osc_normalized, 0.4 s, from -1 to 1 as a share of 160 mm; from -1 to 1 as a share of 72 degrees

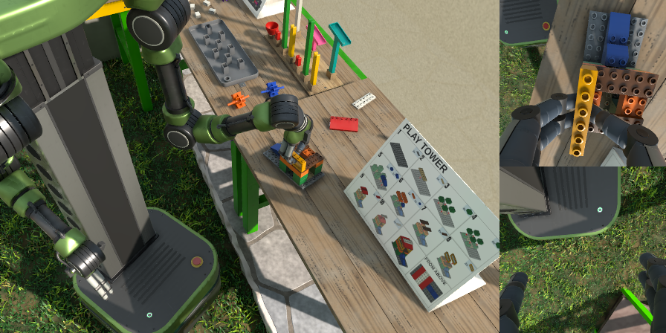R 73 -222 615, 0 0 -100, 100 0 0, 126, tips 0 -75 146, 12 74 147, -12 74 147. L 398 374 863, -2 -6 -100, 21 98 -6, 0, tips 0 7 143, 12 -6 143, -12 -7 143. Base. Camera 823 -418 1942, -37 50 -79, 80 60 0

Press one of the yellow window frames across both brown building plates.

[0.000, 0.000, 0.000, 0.000, 0.000, 0.000, -1.00, 0.000, 0.000, 0.000, 0.000, 0.000, 0.000, 0.000, 0.000, 0.000, 0.002, 0.001, 0.005, 0.000, 0.000, 0.000, 1.00, 0.000, 0.064, 0.033, 0.000, -0.056, 0.026, 0.000, -0.051, 0.024, 0.000, 0.000, 0.000]
